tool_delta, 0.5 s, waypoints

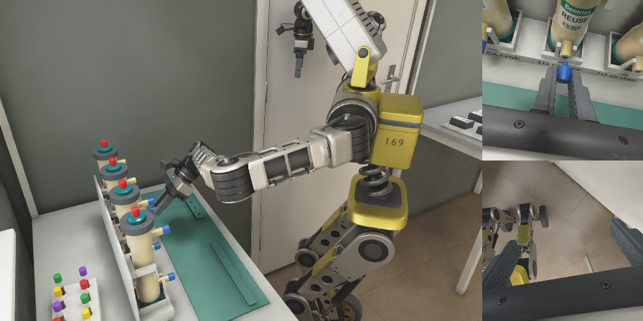R 221 347 1359, 0 100 7, 20 -7 98, 110. L -242 631 857, -63 70 -32, -45 0 89, 16. Base. Camera 1503, 0 48 88, 100 -1 0

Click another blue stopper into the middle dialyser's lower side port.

R500500500500500500500 L488502533500500500484 B500500500
